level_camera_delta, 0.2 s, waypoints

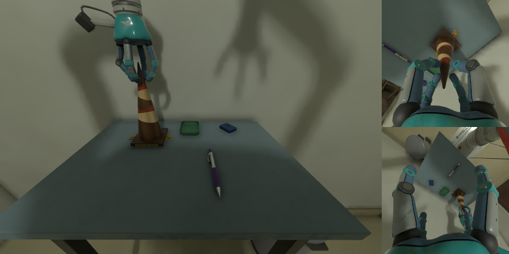R 139 -189 224, 0 100 0, -99 0 13, 126, tips 0 -73 123, 72 0 123, 0 72 123, -72 0 123. L -136 46 367, 1 100 0, -100 1 3, 28, tips 0 21 123, 21 0 123, 0 -21 123, -21 0 123. Base. Camera 242, 0 48 88, 100 0 0

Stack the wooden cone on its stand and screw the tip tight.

R500500500500500500500 L500500500499467500499t500500500i501500500m500501500r501500500
